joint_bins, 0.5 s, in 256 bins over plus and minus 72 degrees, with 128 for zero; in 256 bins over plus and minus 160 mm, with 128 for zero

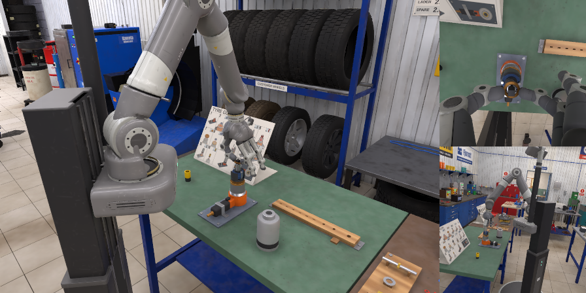R joints -27 26 20 124 -29 33 103, 392 312 197, 6 3 -100, 66 -75 2, 24, tips 0 -26 158, 30 94 176, 0 21 160, -30 95 176. Torso joints 919. Base. Camera 229 -784 752, 8 91 -40, 100 -9 -2

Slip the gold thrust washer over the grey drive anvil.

112 122 111 142 118 99 156 15 128 128 128 128 128 128 128 128 128 128 128 128 128 128 128 128
